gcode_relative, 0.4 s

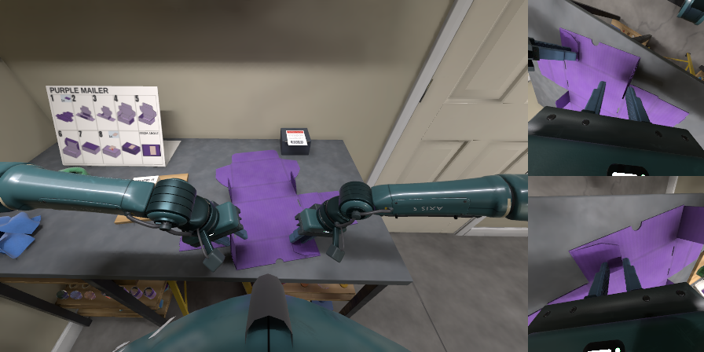R 393 -89 27, 11 43 -90, -18 90 41, 25. L 355 76 90, 24 -34 -91, -17 91 -39, 36. Base. Head 1 43. Camera 108 1 520, 73 1 -68, 2 -100 0

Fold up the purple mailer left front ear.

T1 G91 G1 X0.0 Y0.0 Z0.0 A0.0 B0.0 C0.0 S26.2
T2 G91 G1 X6.1 Y-29.6 Z-21.7 A0.2 B0.0 C0.3 S26.2
